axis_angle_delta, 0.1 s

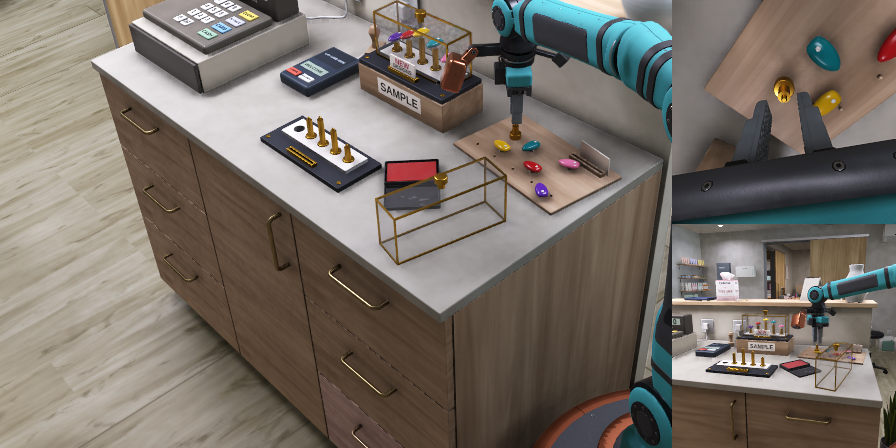R 638 102 928, 0 0 -100, -97 26 0, 26. Base. Camera -875 661 1971, 77 -8 -63, -19 -98 -10

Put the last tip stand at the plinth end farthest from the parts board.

position: 0.0 0.0 -2.1
base: 0.0 0.0 0.0
